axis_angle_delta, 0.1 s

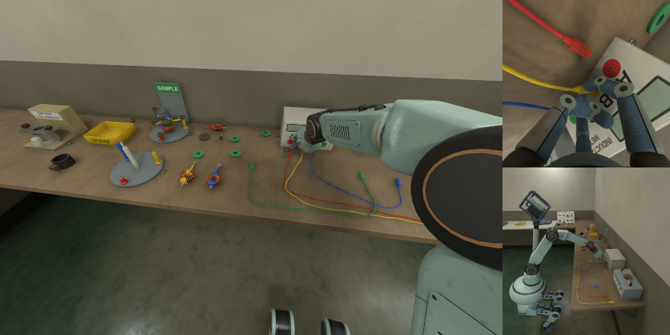R 682 99 855, 64 3 -77, 76 3 64, 19, tips 0 28 101, 12 -3 140, -11 -4 140. Base. Camera 100 223 1279, 70 11 -70, 15 -99 0

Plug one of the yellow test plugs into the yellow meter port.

position: 0.6 0.0 0.0; rotation: 0.36 -0.79 -0.49 0.1; gripper: 0.4; thumb: 0.0 -0.1 0.1; index: -1.9 -0.1 -1.1; middle: 1.9 0.1 -1.0
base: 0.0 0.0 0.0
